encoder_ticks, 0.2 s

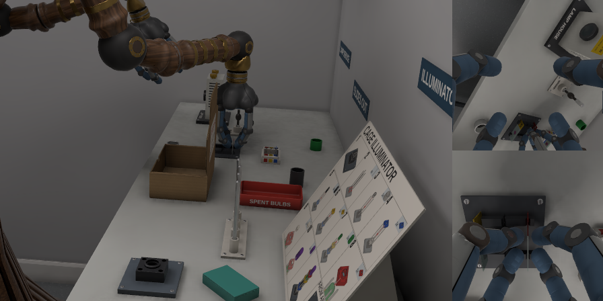R joints 0 20 -25 73 8 -91 98, 656 -64 35, 0 0 -100, 26 -97 0, 20, tips 0 -20 179, 20 0 179, 0 20 179, -20 0 179. L joints -73 -24 56 127 10 -90 -104, 543 231 190, 40 -1 -92, 59 77 25, 89, tips 0 55 179, 55 0 179, 0 -55 179, -55 0 179. Torso joints 627. Base. Camera -119 -1523 565, 43 84 -32, 90 -44 5
2052,2277,1765,2883,2143,1010,3168,20,0,-20,179,20,0,179,0,20,179,-20,0,179,1219,1779,2682,3488,2167,1025,860,89,0,55,179,55,0,179,0,-55,179,-55,0,179,627,0,0,2048

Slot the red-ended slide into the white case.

2052,2277,1765,2883,2143,1009,3168,10,0,-15,179,15,0,179,0,15,179,-16,0,179,1219,1779,2682,3488,2168,1025,860,90,0,55,179,55,0,179,0,-55,179,-55,0,179,627,0,0,2048
